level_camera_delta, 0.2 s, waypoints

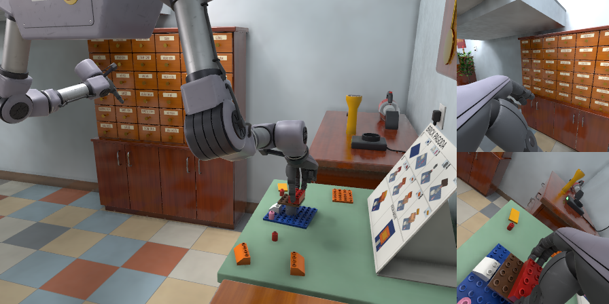R 195 422 997, 4 100 -2, 43 0 90, 57, tips 15 6 125, 23 79 125, 5 78 125, -12 42 56, -28 39 51. L -457 202 1510, 38 75 54, 53 30 -79, 96, tips 15 12 123, 26 -105 124, 5 -106 125, -16 -106 122, -40 -102 103. Base. Camera 496, 0 29 96, 100 1 0

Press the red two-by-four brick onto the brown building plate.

R499505500500500500485t504540492i498478495m500481494r500499500l500500500 L500500500 B500500500
